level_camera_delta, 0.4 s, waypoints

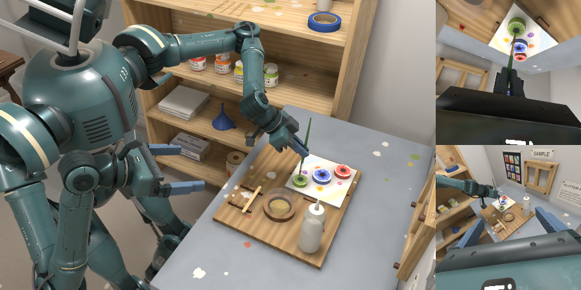R -83 556 549, 84 38 40, 44 -3 -90, 110. L 217 744 787, 69 72 -10, 15 -1 99, 8. Base. Camera 1726, -2 67 74, 100 3 0

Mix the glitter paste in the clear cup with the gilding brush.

R500500500 L502503502500500500493 B500500500
